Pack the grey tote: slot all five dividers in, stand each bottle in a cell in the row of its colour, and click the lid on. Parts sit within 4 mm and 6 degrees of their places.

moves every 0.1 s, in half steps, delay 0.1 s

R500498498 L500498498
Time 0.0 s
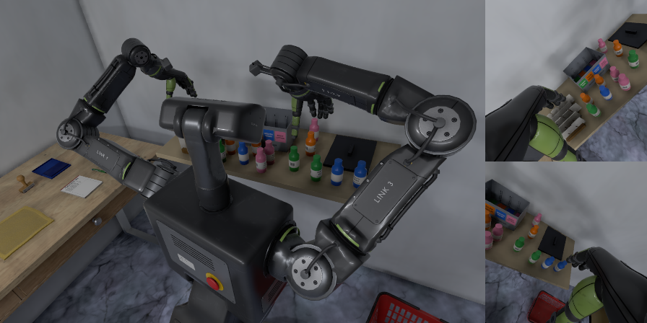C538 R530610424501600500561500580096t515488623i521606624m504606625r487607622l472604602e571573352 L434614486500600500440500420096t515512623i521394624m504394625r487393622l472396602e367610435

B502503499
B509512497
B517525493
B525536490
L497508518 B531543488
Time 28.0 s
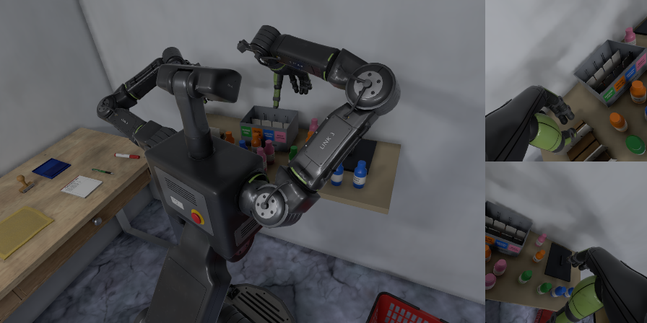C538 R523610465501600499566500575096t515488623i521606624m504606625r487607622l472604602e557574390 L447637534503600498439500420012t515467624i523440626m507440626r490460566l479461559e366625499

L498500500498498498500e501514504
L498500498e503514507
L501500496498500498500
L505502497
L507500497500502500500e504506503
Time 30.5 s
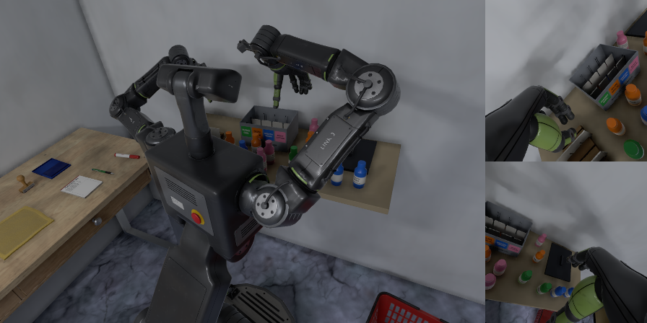C538 R523610465501600499566500575096t515488623i521606624m504606625r487607622l472604602e557574390 L453636532500600500434500424012t515467624i523440626m507440626r490460566l479461559e374628506

L476534524502492498500
L463556543503484496500
L453570555503480496500t500501500
L447580562504478499500
L447586562504478499500
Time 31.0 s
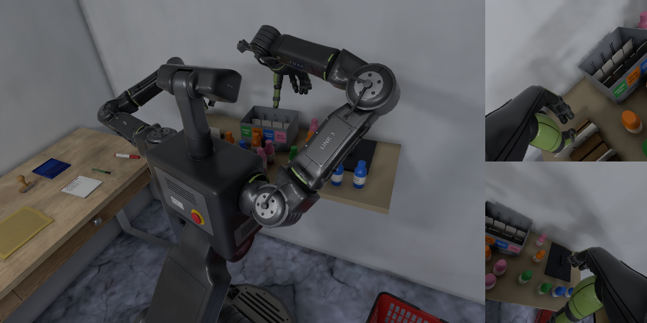C538 R522610465501600499566500575096t515488623i521606624m504606625r487607622l472604602e557574390 L443652545501600502446502416014t515468624i523439626m507439626r490460566l479461559e363629495

L458592550505482497500
L470592536504486499500
L483576520502492498500
L495554507
L500526500
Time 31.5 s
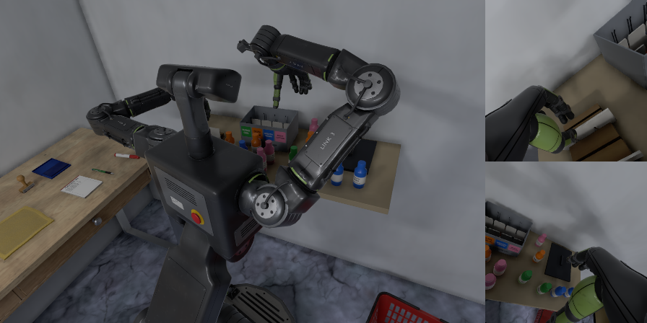C538 R523610465501600499566500575096t515488623i521606624m504606625r487607622l472604602e557574390 L435673554502600504455505411015t515468624i523439626m507439626r490460566l479461559e358628490

L501506496
hold
hold
L502512500
L502526502500498500500t500499500i500502500m499501500
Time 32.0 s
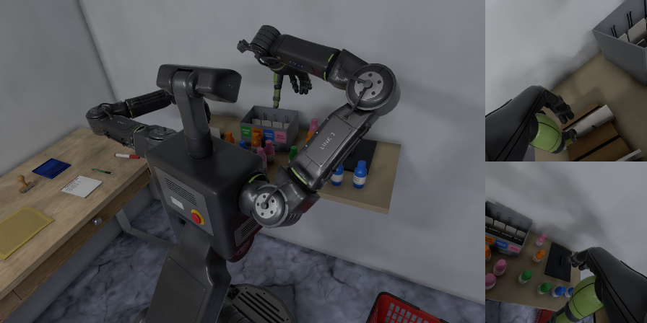C538 R523610465501600499566500575096t515488623i521606624m504606625r487607622l472604602e557574390 L435675554502600505455505411015t515468624i523439626m507439626r490460566l479461559e358628489

L500532502t500495499i500504499m499503499r500500499l500500499
L500528502t500495500i500506500m500505500r499500500l500500501
L500516500502500500500i500506500m500505500
Lt500497500i500505500m500505500
L499498496t500496501i500506500m500505500
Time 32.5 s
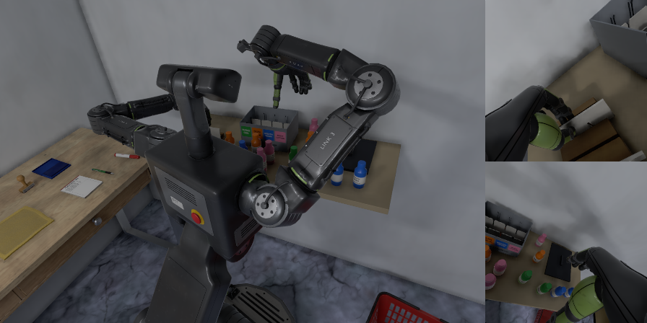C538 R523610465501600499566500575096t515488623i521606624m504606625r487607622l472604602e557574390 L435682555502600505456505410004t515464624i524445626m506444625r490460566l478461560e359628490

Lt500496500m500505500r501500500
Lt500499500i500502499m500501500
Lt500495498i499503498m500501499r500500498l501500498
Li499502498r500500497
L500494498t501490497i500503499m500504499l501500497
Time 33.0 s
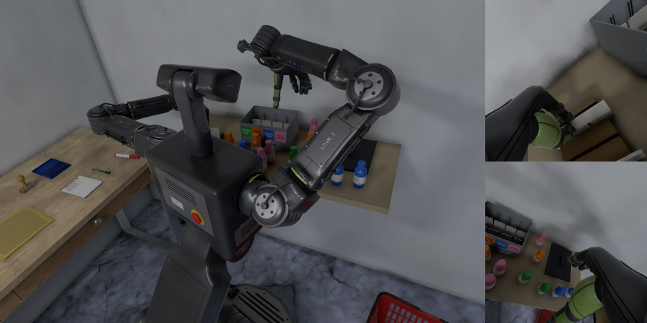C538 R523610465501600499566500575096t515488623i521606624m504606625r487607622l472604602e557574390 L435682555502600505456506410000t515463625i523449626m506448625r490460565l479461559e358628490

L500472498t501492498r500500497
L502442498r500500497l500500498
L511406498500504500500
L523384496500512500500r500499498l500499498
L553392488502528500500
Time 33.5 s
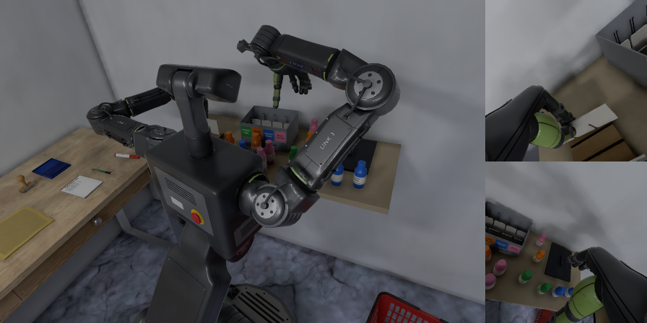C538 R522610465501600499566500575096t515488623i521606624m504606625r487607622l472604602e557574390 L437664555503600505453506412000t515464625i524451625m507449626r490460561l479460556e360628491

L584412483502544500500
L610444481500556500500
L625470480500562498500e578510571
Re500498502 L629484478501566496500e583504566
L629486476501568496500e593504564
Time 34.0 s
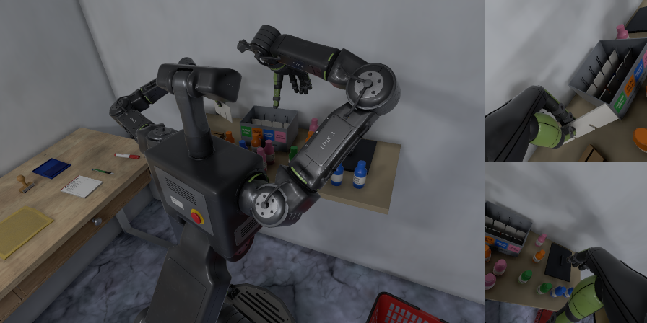C538 R523610465501600499566500575096t515488623i521606624m504606625r487607622l472604602e558574390 L462651551505600504419506441000t515464625i524451625m507449626r490459560l479459555e373631506

L629486476502568498500e606506562
L629486476503566496500e617504555
L629486476501566496500e626502547
L629488476501566496500e638502536
Re497502504 L625488478503564496500t502491498i499501500e648494522
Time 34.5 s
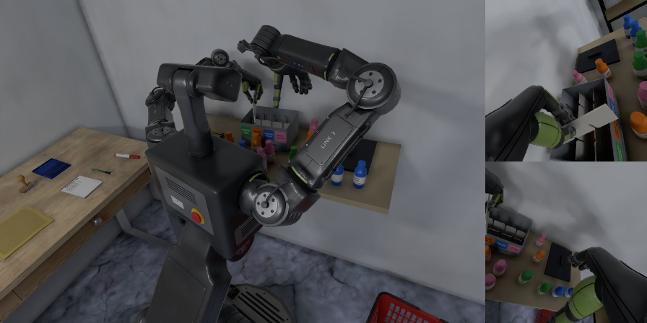C538 R523610465501600499566500575096t515488623i521606624m504606625r487607622l472604602e557574390 L501648545509600498401509507000t515464625i524451625m507449626r490459560l479459555e411632523

L617488478503560496500e649488508
Re502498502 L588500482502546498500e614492496
L553514488502528498500
L521514495500512498500
L502502498500502498500
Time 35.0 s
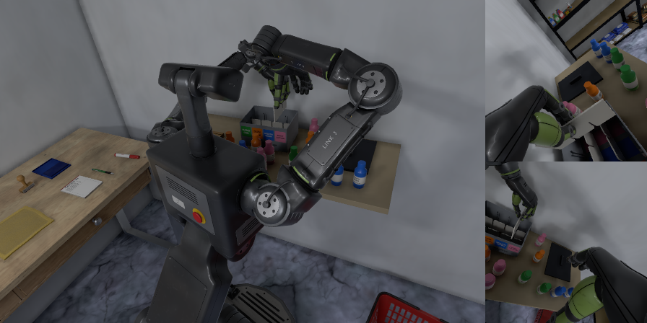C538 R523610465500600499566500575096t515488623i521606624m504606625r487607622l472604602e557574391 L522649541509600496409510541000t515462625i524448626m507448626r490459560l479459555e435630523

hold
hold
hold
hold
hold
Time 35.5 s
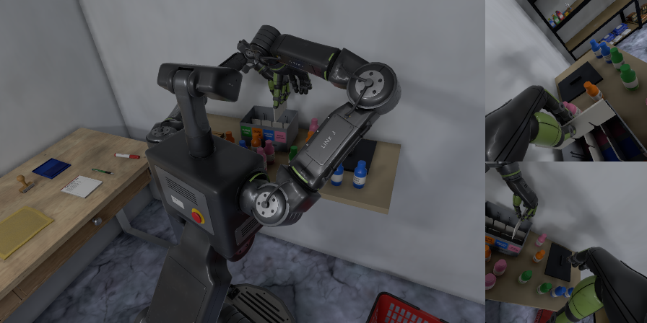C538 R523610465501600499566500575096t515488623i521606624m504606625r487607622l472604602e557574391 L522650542509599496409510541000t516462625i524448626m507448626r490459560l479459555e436631523

L500498498
hold
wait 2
L501508496506500503500
L499518496511500506500
L499524496
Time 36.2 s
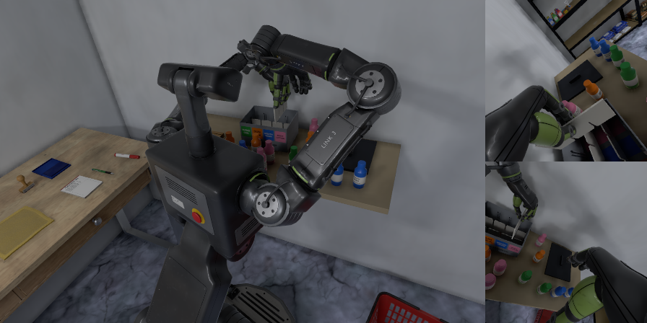C538 R523610465501600499566500575096t515488623i521606624m504606625r487607622l472604602e557574391 L522651542508600499409508541000t516462625i524448626m507448626r490459560l479459555e436631523

L499524496
L501526496
L500528498
L500528498
L498522498
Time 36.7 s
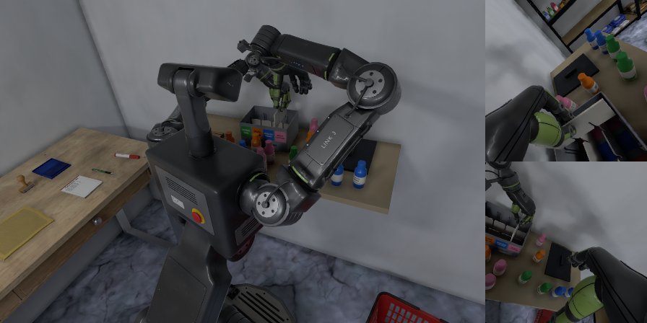C538 R523610465501600499566500575096t515488623i521606624m504606625r487607622l472604602e557574391 L522660542507600501409506541000t516462625i524448626m507448626r490459560l479459555e434635523

L499520496
L501520496
L501524496
L498522498
L498512498
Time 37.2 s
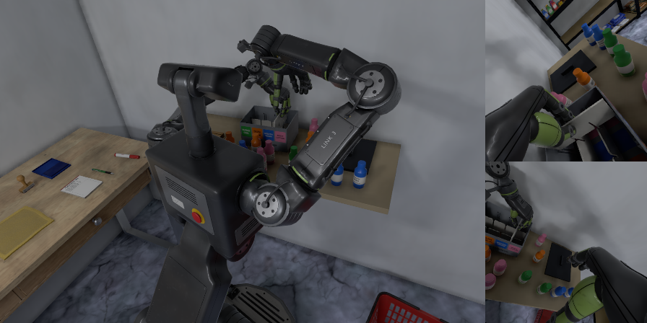C538 R523610465501600499566500575096t515488623i521606624m504606625r487607622l472604602e557574391 L521666542507600501409506541000t516462625i524448626m507448626r490459560l479459555e433638523

hold
L501498496
hold
L501500496
L500516498499500496500
L498536498497500493500e490520500
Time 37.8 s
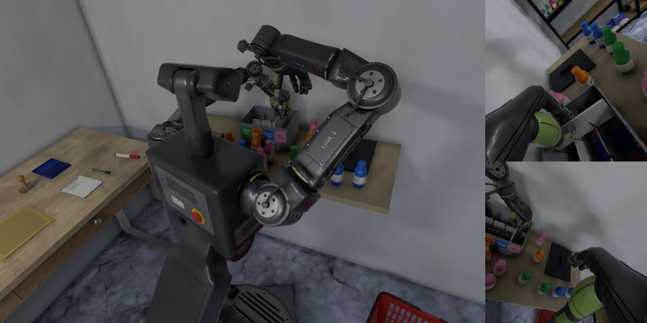C538 R523610465501600499566500575096t515488623i521606624m504606625r487607622l472604602e557574391 L522669542508600501409507541000t516462625i524448626m507448626r490459560l479459555e432640523

Re496498497 L498548498495500491500e484526499
L498552498495500491500
L498546498497500491500
L498540498497500493500t500494498
L500522498499500496500t500498500i500501500m500501500
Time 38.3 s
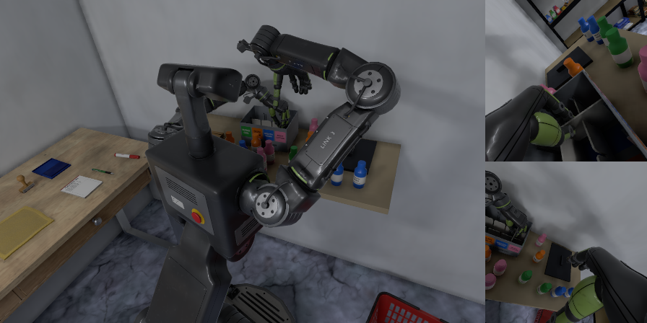C538 R522610465501600499566500575096t515488623i521606624m504606625r487607622l472604602e557573390 L521681542515599498410514541000t515462625i524448626m507448626r490459560l479459555e429647522

Lt500501500i500499500m500499500
Lt500503500i500495501m500496500
Lt500505499i501492501m500494499
Lt500507499i501488500m500492500r500500502l500500502
Lt500503499i500492499r500500503
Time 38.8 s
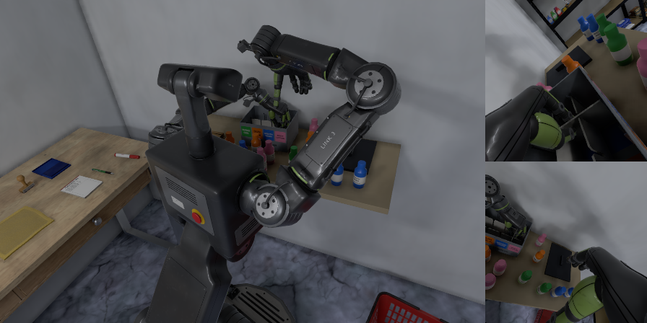C538 R523610465501600499566500575096t515488623i521606624m504606625r487607622l472604602e557573390 L521683542516599497410516541007t515467625i524446627m507444625r490459560l479459555e428649522

Lt500499500i500495498m500497500
Li500499499r500500502l500500502
Lr500500502
hold
Lr500500502l500501501
Lr500501501
Lr500501501
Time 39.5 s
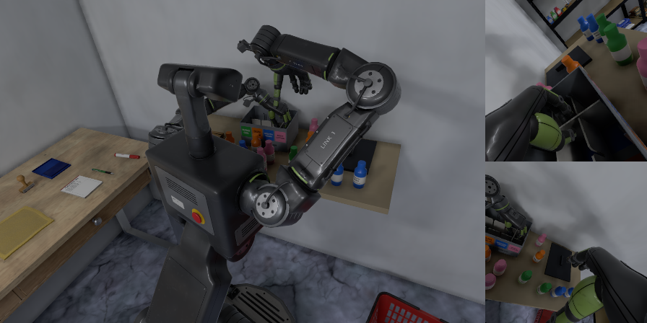C538 R523610465501600499566500575096t515488623i521606624m504606625r487607622l472604602e557573390 L521683542516599497410516541013t515467625i524439625m507439625r490460566l478460559e428649522

Ll501501501
L501494496
L501472496
L498446498
L498412498
L492394497500496500500t500501500i500499500m500499500
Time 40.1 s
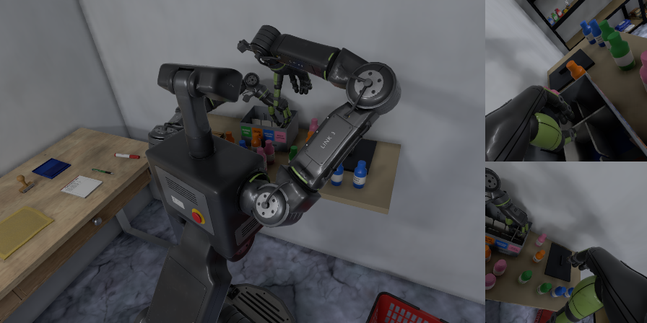C538 R523610465501600499566500575096t515488623i521606624m504606625r487607622l472604602e557573390 L521676542516599497410516541013t515467625i524439625m507439625r490460566l479461560e428646522

L456418495500480502500e448462506
L412460494497460504500
L382490491497446504500
L374504492497442504500
L374510492495442503500
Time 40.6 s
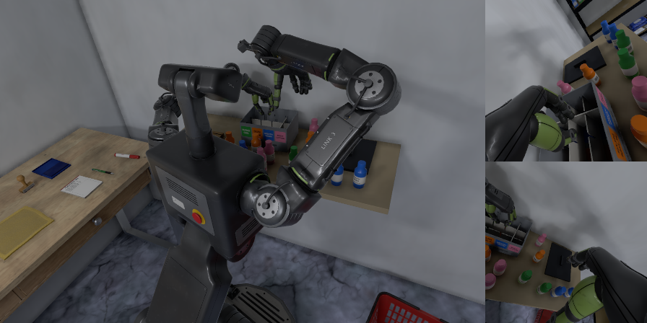C538 R522610465501600499566500575096t515488623i521606624m504606625r487607622l472604602e557573390 L498662541514599502401514505014t515468625i524438625m507439625r490460566l479461560e400638520

L378510491495442503500
L378510491495440505500
L378510491495442505500
L374510492495440505500
L373510494497440506500
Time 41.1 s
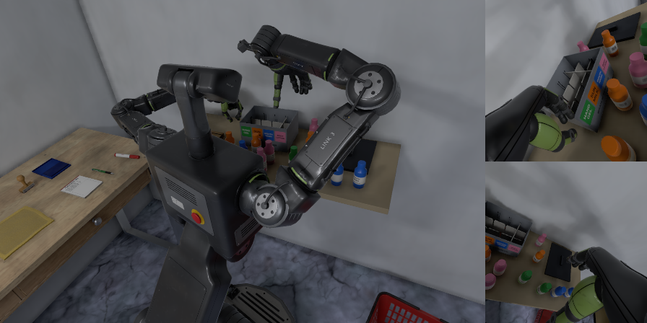C538 R523610465501600499566500575096t515488623i521606624m504606625r487607622l472604602e557574390 L468665540510599504410511457014t515468625i524438625m507438625r490460566l479461560e373633506

L375510494497440504500
L375510494495440503500e433466402
L382514493495444505500e446476408
L395520495497450506500
L430530497497466504500
